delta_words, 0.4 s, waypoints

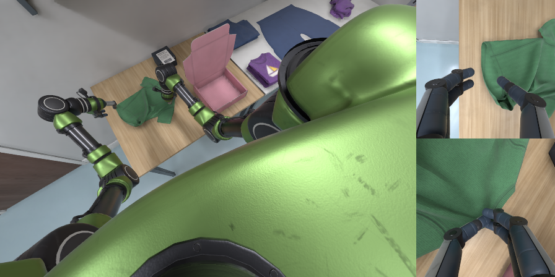R -223 741 512, -9 91 41, 20 -39 90, 0, tips 0 0 143, 12 3 145, -12 2 145. L -512 638 365, -12 93 34, 86 -7 51, 40, tips 0 29 146, 12 -28 147, -12 -28 146. Base. Camera 1560, 0 95 31, 100 0 0

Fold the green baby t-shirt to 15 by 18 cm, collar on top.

R right 0t500518489i500485492m500484491 L right 40 near 25 tipnear 6 ccw 28 tipright 8 open 1t500500500i500500500m500500500 B500500500
